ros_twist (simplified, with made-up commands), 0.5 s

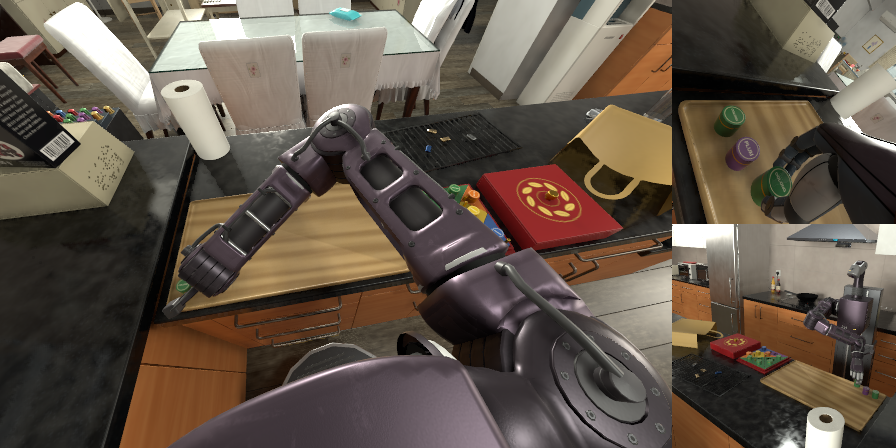R 387 150 63, 0 0 -100, 93 37 0, 26, tips 13 19 104, 20 57 105, 5 57 105, -8 33 52, -17 33 47. Base. Head -19 56. Camera 119 -24 545, 53 -18 -83, -32 -95 0

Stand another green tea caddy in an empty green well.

twist: {linear: {x: 0.034, y: -0.177, z: 0.047}, angular: {x: -0.01, y: 0.00, z: -0.16}}
gripper: {position: 0.011}
thumb: {thumb_x: 0.000, thumb_y: 0.000, thumb_z: 0.000}
index: {index_x: 0.000, index_y: 0.000, index_z: 0.000}
middle: {middle_x: 0.000, middle_y: 0.000, middle_z: 0.000}
ring: {ring_x: 0.000, ring_y: 0.000, ring_z: -0.004}
little: {little_x: 0.000, little_y: 0.000, little_z: -0.006}
cmd_vel: {linear: {x: 0.000, y: 0.000}, angular: {z: 0.000}}
head: {pan: 0.00, tilt: 0.00}
